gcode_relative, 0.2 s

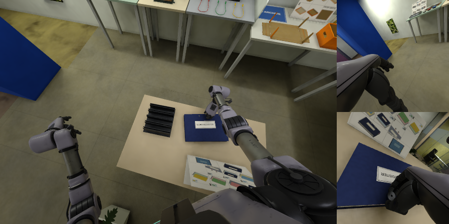R 375 -445 828, 0 0 -100, -64 77 0, 21, tips 15 25 124, 22 61 125, 5 61 125, -11 40 66, -27 38 59. L 575 432 1047, 14 -6 -99, -92 -39 -11, 96, tips 15 12 123, 26 -105 124, 5 -106 125, -16 -106 122, -40 -102 103. Base. Camera 212 -21 1702, 34 -14 -93, -37 -93 0

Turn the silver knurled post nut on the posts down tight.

T1 G91 G1 X-0.3 Y-0.5 Z-0.1 A0.0 B-0.2 C-21.7 S2.8
T1 M100 (thumb) 0.5 12.7 -3.5
T1 M100 (index) 0.0 -4.4 -1.4
T1 M100 (middle) 0.0 -6.2 -1.6
T1 M100 (ring) 0.2 0.0 -3.1
T1 M100 (little) 0.0 -0.1 -2.0
